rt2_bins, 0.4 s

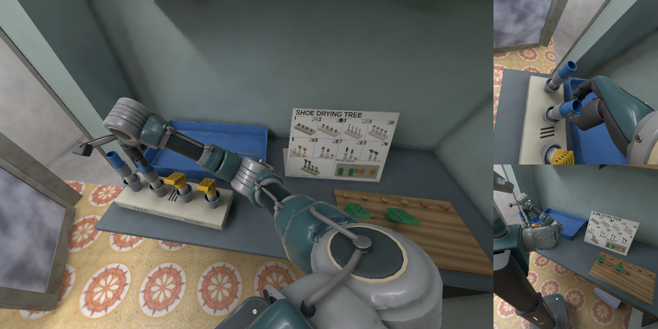R 630 -11 1056, -1 -2 -100, 98 19 -1, 23, tips 14 28 124, 24 64 125, 7 66 125, -10 43 56, -22 42 51. Base. Head -37 48. Camera 116 -49 1476, 53 -40 -75, -60 -80 0

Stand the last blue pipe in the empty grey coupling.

0 128 128 128 128 128 128 185 124 101 138 130 142 132 128 142 133 128 128 128 128 128 128 128 128 128 128 128
